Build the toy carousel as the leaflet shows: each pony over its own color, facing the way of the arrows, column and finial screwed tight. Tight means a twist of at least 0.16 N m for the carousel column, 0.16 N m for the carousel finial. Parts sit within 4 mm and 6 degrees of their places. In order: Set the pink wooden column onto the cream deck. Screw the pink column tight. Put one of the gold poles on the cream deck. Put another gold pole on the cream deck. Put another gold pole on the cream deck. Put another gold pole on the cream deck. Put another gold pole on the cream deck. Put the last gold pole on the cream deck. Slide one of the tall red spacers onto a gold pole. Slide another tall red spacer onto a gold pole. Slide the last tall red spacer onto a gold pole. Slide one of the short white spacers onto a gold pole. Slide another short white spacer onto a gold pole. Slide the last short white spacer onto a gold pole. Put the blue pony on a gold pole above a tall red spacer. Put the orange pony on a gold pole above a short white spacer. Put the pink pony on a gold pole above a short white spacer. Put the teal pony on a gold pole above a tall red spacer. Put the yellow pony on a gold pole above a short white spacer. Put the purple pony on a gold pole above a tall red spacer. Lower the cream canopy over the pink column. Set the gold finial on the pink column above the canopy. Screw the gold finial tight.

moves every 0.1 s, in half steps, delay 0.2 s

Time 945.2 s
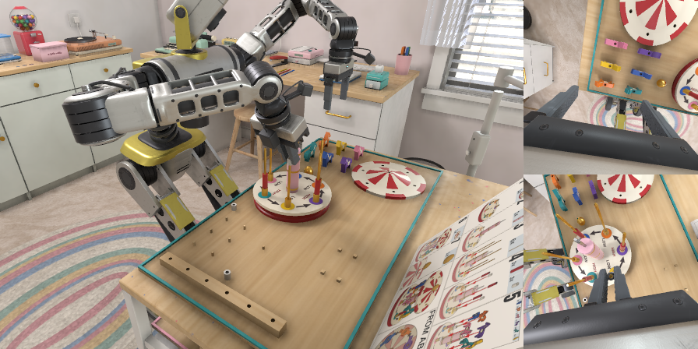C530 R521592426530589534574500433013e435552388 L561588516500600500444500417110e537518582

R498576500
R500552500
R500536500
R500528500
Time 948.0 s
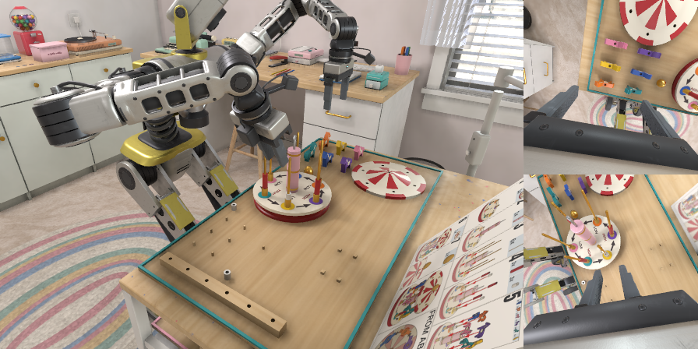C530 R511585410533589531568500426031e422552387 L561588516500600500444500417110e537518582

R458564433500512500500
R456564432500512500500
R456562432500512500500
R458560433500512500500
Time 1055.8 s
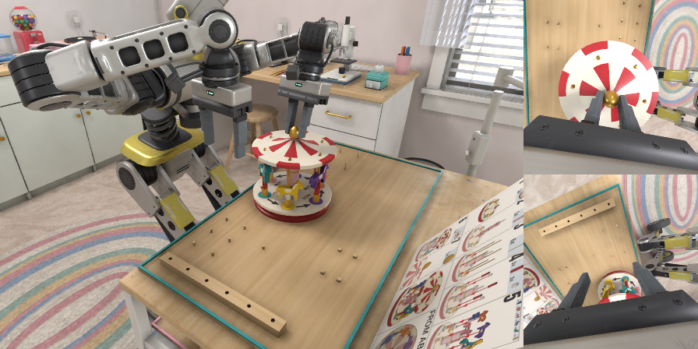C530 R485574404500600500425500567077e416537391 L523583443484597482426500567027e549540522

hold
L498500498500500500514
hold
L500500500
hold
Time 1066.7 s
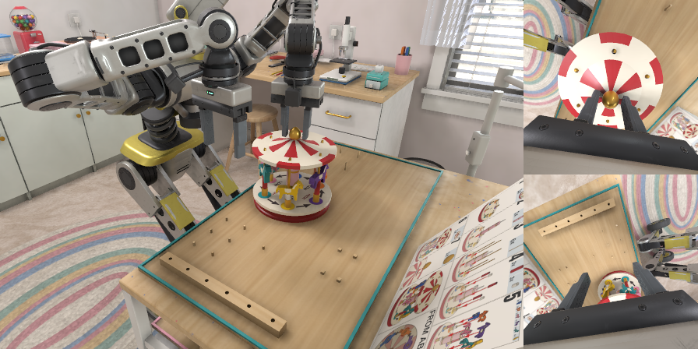C530 R485574404500600500425500567077e416537391 L523584443500600500594500466038e528515514

hold
L500500500500508500500
L500500500500546500490
L500500500500588500500
L500500500500606500500e522520500
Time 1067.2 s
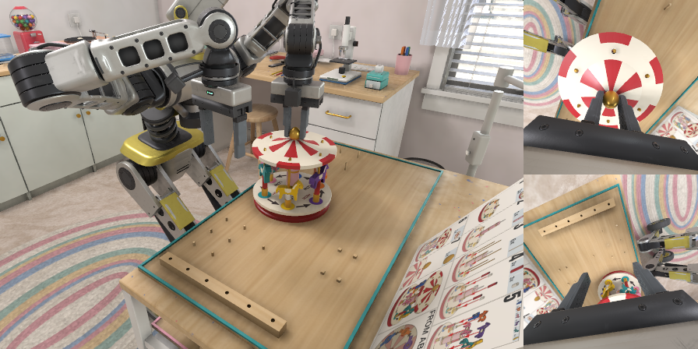C530 R485574404500600500425500567077e416537391 L523584443500600500593500463026e528516514

L500500500500610500500
L500500500500610500500
L500500500500610500500e518524500
L500500500500610500500
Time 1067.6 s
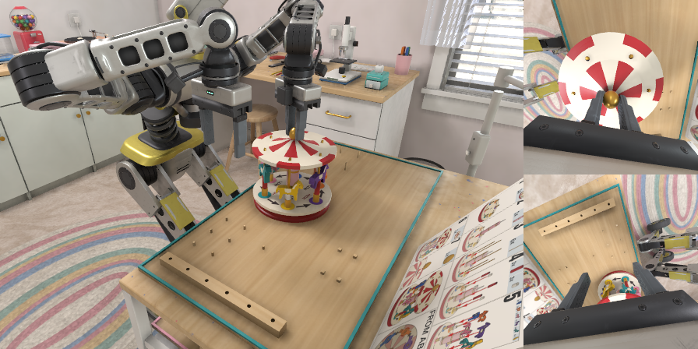C530 R485574404500600500425500567077e416537391 L523584443500600500544500410026e533520514

L500500500500610500500e515520499
L500500500500610500500
L500500500500610500500e513520498
L500500498500610500500
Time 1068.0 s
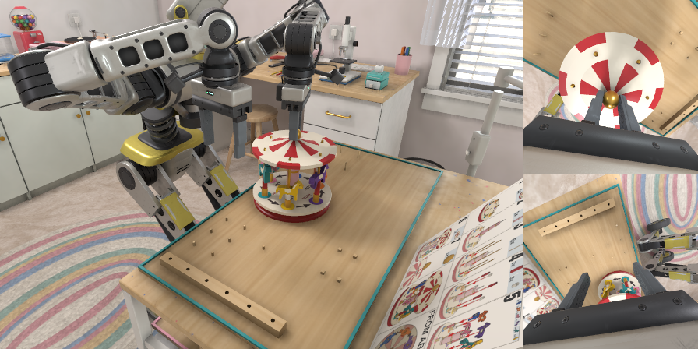C530 R485574404500600500425500567077e416537391 L523584443500600500464500407026e537525514

L500500498500610500500e509520498
L500500498500610500500
L500500500500610500500
L500500500500610500500e509516498
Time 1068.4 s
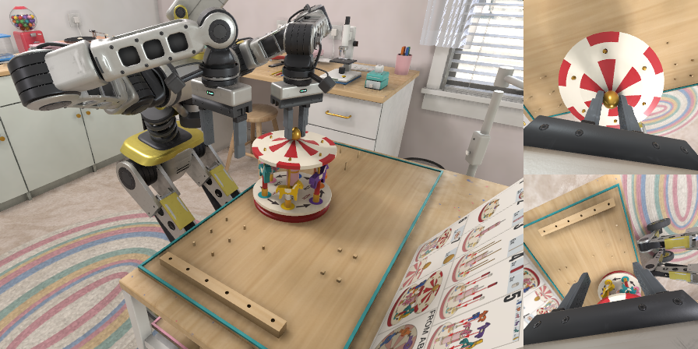C530 R485574404500600500425500567077e416537391 L523584443500600500407500464026e539530513

L500500498500612500500
L498500498500612500500e505514497
L498500500500610500500
L498500500500610500500
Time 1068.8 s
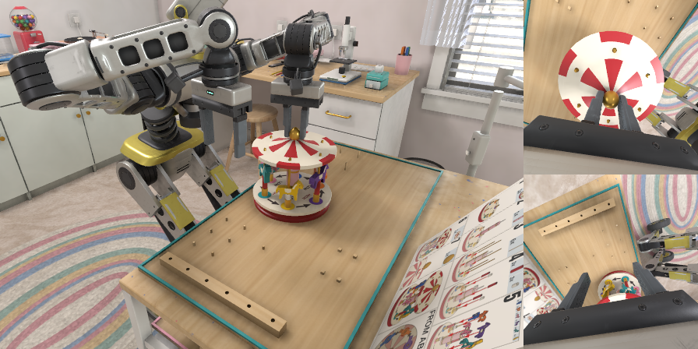C530 R485574404500600500425500567077e416537391 L523584443500600500411500545026e541534513

L498500500500610500500e504514499
L498500500500610500500
L498500500500610500500
L498500500500612500500e503512496
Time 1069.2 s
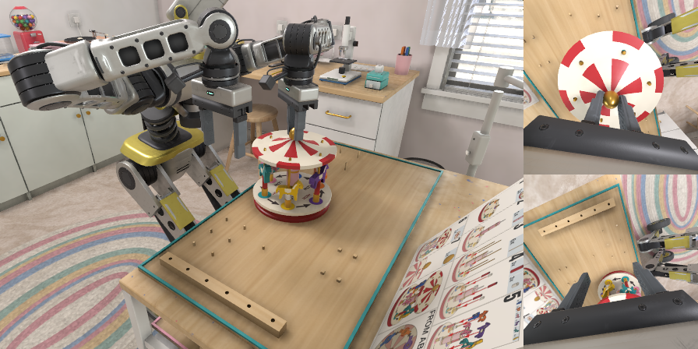C530 R485574404500600500425500567077e416537391 L523584443500600500473500596026e542538512

L498500500500612500500
L498500500500610500500
L500500500500610500500e502510498
L500500500500610500500
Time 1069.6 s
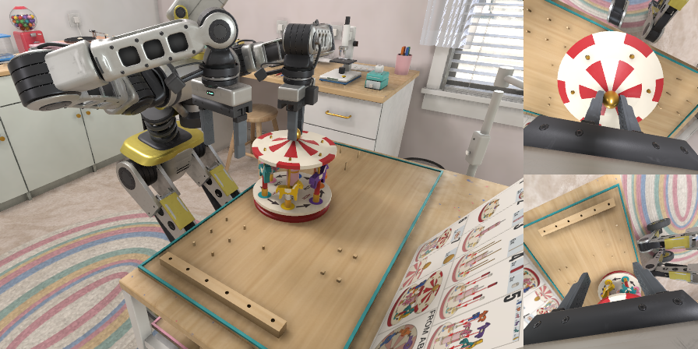C530 R485574404500600500425500567077e416537391 L523584443501600500553500585026e543541511

L500500500500602500500
L500500500500564500500
L500500500500524500500
hold
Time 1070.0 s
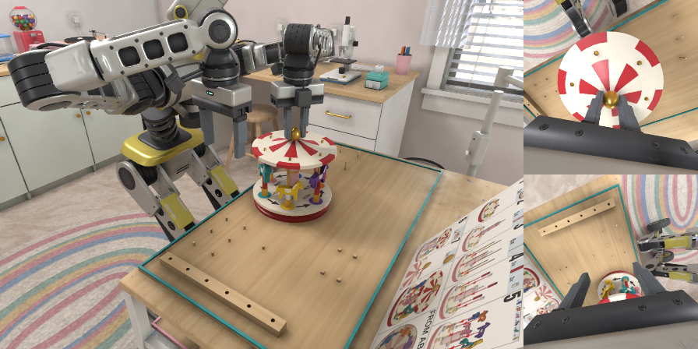C530 R485574404500600500425500567077e416537391 L523584443500600499598500520026e544544511

hold
L500500500500500500513
hold
hold
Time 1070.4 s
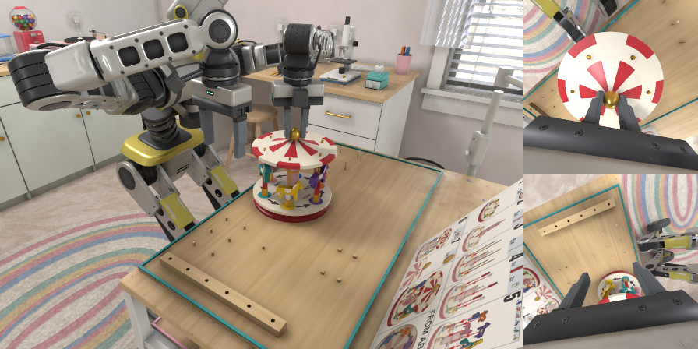C530 R485574404500600500425500567077e416537391 L523584443500600499600500510026e544544511

hold
L500500500500492500500
L500500500500454500500e498488502
L500500500500412500500
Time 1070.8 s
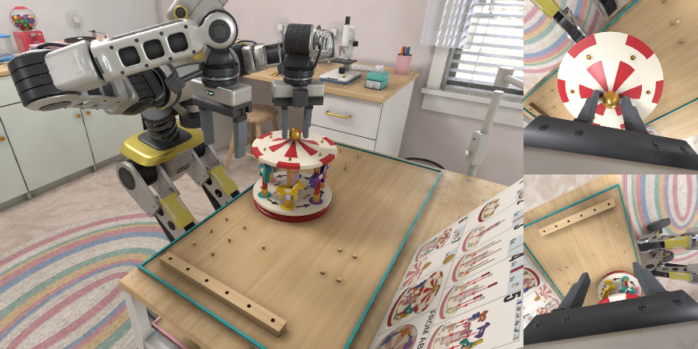C530 R485574404500600500425500567077e416537391 L523584443500600499600500510039e544544511

L500498500500392500500
L500500500500390500500e497486504
L500500500500390500500
L500500500500390500500
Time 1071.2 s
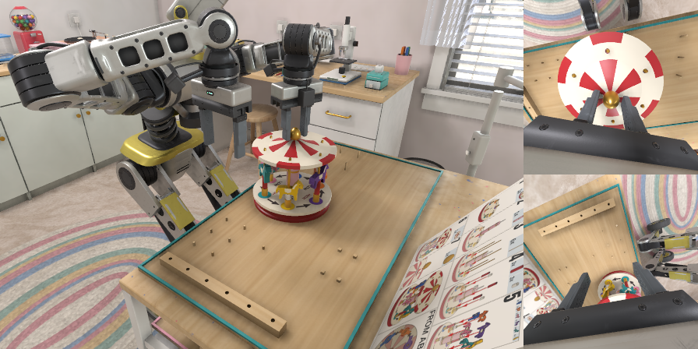C530 R485574404500600500425500567077e416537391 L523584443500600500580500560039e543542511

L500500500502390502500e495486503
L500500500500390500500
L500500500500390500500
L500500502500390500500e497484504
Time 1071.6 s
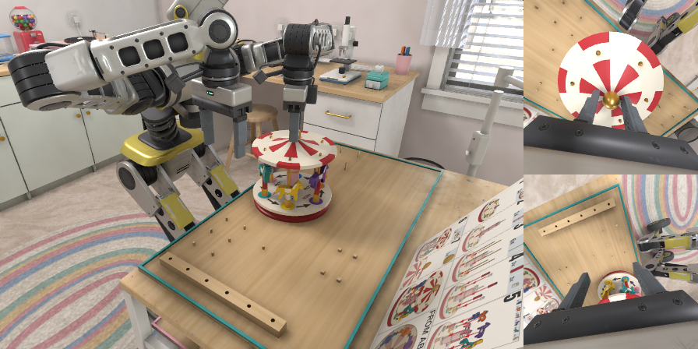C530 R485574404500600500425500567077e416537391 L523584443500600500509500600039e543539512

L500500500500390500500
L500500500500390500500e493480503
L500500500500390502500
L500498500500390500500
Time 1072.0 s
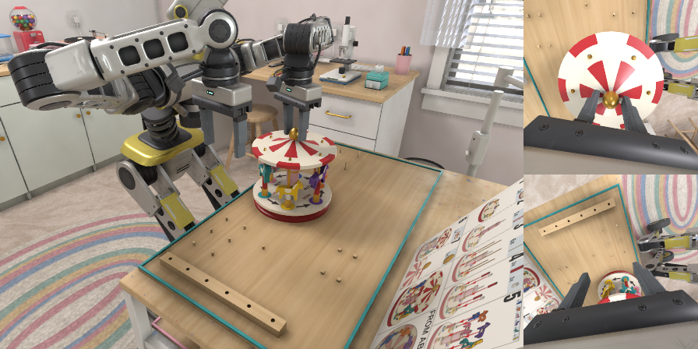C530 R485574404500600500425500567077e416537391 L523584443500600500433500574039e542536512

L500500500500390500500e491480502
L500500500500390500500
L500500500500390500500
L500500500500388500500e489480502
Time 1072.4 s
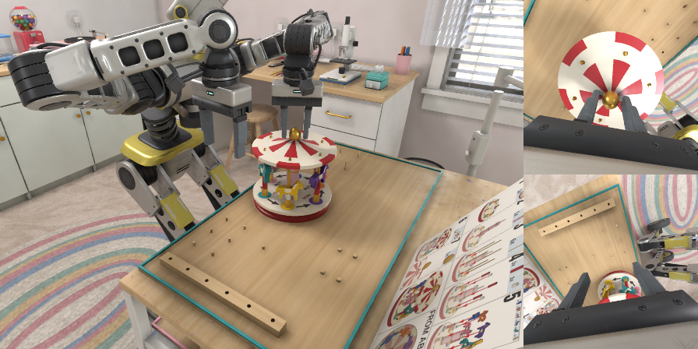C530 R485574404500600500425500567077e416537391 L523584443500600500400500500039e540532513

L500500500500388500500
L500500500500390500500e487476504
L500500500500390502500
L500500500500390500500e483476503
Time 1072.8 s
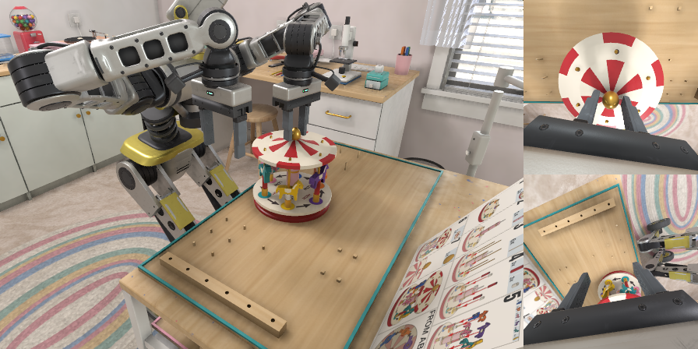C530 R485574404500600500425500567077e416537391 L523584443500600500433500426039e538528514

L500500500500390500500
L500498500500390500500
L500500500500390500500e480476500
L500500500500390500500
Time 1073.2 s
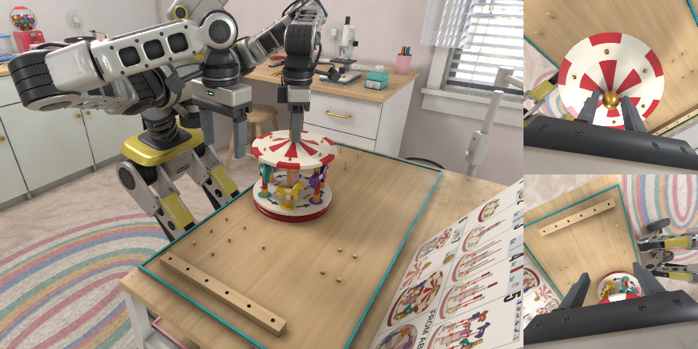C530 R485574404500600500425500567077e416537391 L523584443500600500510500400039e535523514

L500500500500390500500e478474500
L500500500500398500500
L500500500500436500500
L500500500
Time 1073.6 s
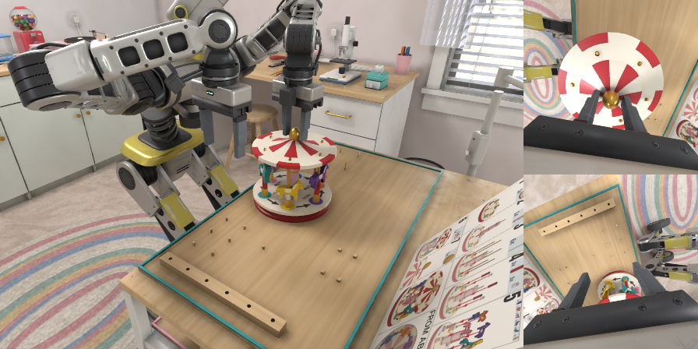C530 R485574404500600500425500567077e416537391 L523584443500600500580500440039e530518514

hold
L500500500500500500479
L500500500
hold
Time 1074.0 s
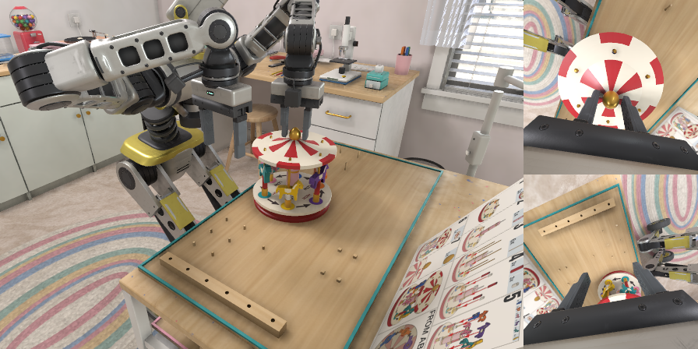C530 R485574404500600500425500567077e416537391 L523584443500600500594500465039e529516514

hold
L500500500500508500500
L500500500500546500500
L500500500500588500500e516516501
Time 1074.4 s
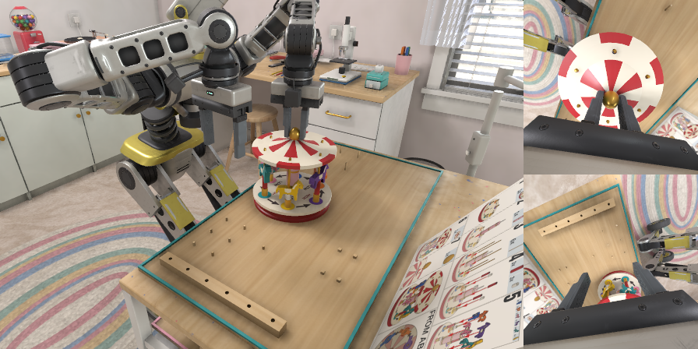C530 R485574404500600500425500567077e416537391 L523584443500600500594500466027e529516514

L500500500500608500500
L500500500500610500500
L500500500500610500500e518522501
L500500500500610500500
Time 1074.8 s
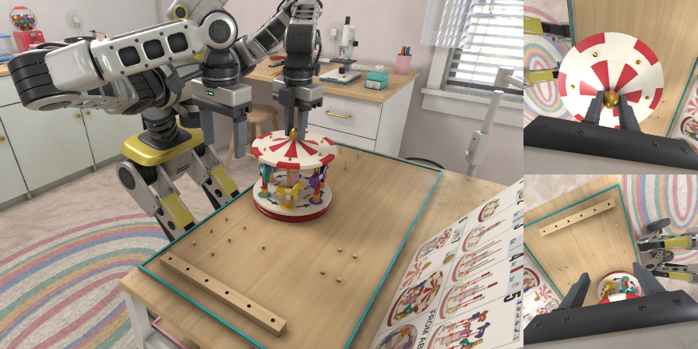C530 R485574404500600500425500567077e416537391 L523584443500600500562500421027e532520514

L500500500500610500500
L500500500500610502500e515520499
L500500500500610502500
L500500500498610500500
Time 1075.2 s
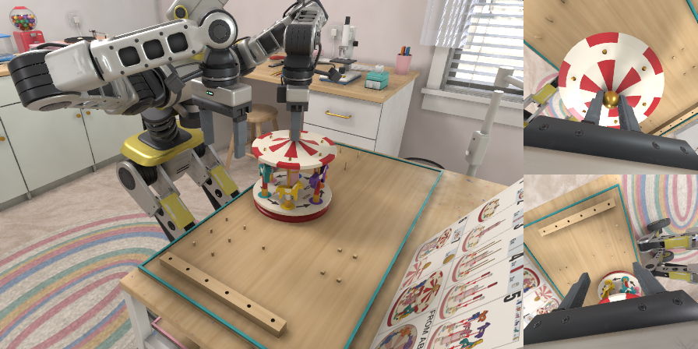C530 R485574404500600500425500567077e416537391 L523584443500600500484500401027e536525514

L500500498498610500500e511520498
L500500498500610500500
L500500500500610500500
L500500500500610502500e509516498
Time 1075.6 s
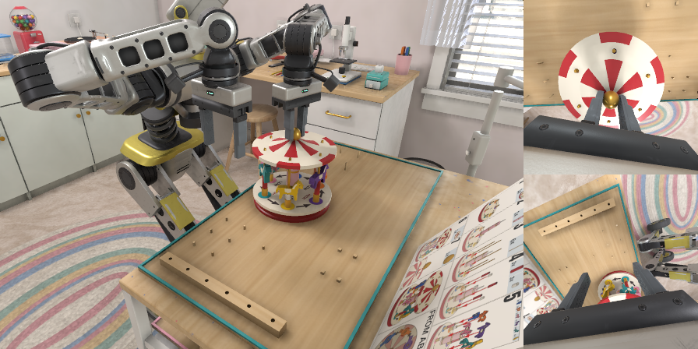C530 R485574404500600500425500567077e416537391 L523584443500600500416500445027e539529513

L500500500500610502500
L498500500500610500500
L498500500500612500500e507516497
L500500500500612500500
